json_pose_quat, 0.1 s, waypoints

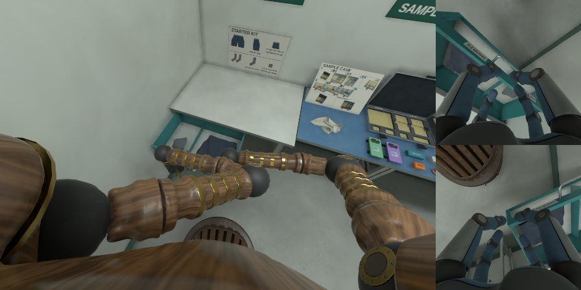R 433 38 879, 5 7 -100, 99 16 6, 52, tips 0 -20 179, 33 0 179, 0 52 179, -32 0 178. L 464 297 864, 24 -6 -97, -95 21 -24, 52, tips 0 20 179, 33 0 179, 0 -52 179, -33 0 179. Base. Head 10 58. Camera 103 11 1765, 52 9 -85, 18 -98 0
{"right": {"position": [0.433, 0.038, 0.879], "rotation": [0.006, -0.646, -0.762, -0.043], "gripper": 0.052, "thumb": [0.000, -0.020, 0.179], "index": [0.033, 0.000, 0.179], "middle": [0.000, 0.052, 0.179], "ring": [-0.032, 0.000, 0.178]}, "left": {"position": [0.464, 0.297, 0.864], "rotation": [0.075, -0.623, 0.773, -0.096], "gripper": 0.052, "thumb": [0.000, 0.020, 0.179], "index": [0.033, 0.000, 0.179], "middle": [0.000, -0.052, 0.179], "ring": [-0.033, 0.000, 0.179]}, "base": [0.000, 0.000, 0.000], "head": [0.176, 1.014]}

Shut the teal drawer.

{"right": {"position": [0.434, 0.038, 0.880], "rotation": [0.002, -0.647, -0.762, -0.044], "thumb": [0.000, -0.021, 0.179], "index": [0.031, 0.000, 0.179], "middle": [0.000, 0.051, 0.179], "ring": [-0.031, 0.000, 0.178]}, "left": {"position": [0.466, 0.297, 0.864], "gripper": 0.053, "index": [0.036, 0.000, 0.180], "middle": [0.000, -0.053, 0.180], "ring": [-0.036, 0.000, 0.180]}, "base": [0.001, 0.000, 0.000], "head": [0.173, 1.014]}
